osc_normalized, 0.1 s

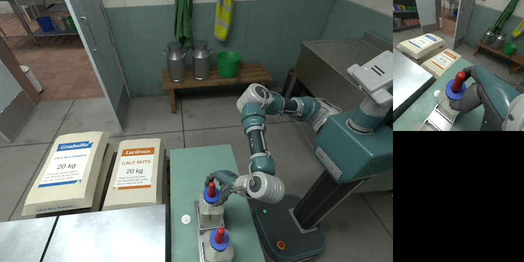R 585 49 253, 41 4 -91, 11 -99 1, 51, tips 15 14 124, 24 80 126, 6 79 125, -10 42 56, -22 42 51. Camera 699 354 890, -14 -69 -71, -97 22 -2

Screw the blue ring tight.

[0.002, 0.002, 0.000, 0.001, -0.006, -0.082, 0.25, 0.000, 0.000, 0.000, 0.000, 0.000, 0.000, 0.000, 0.000, 0.000, 0.000, 0.000, 0.000, 0.000, 0.000, 0.000]
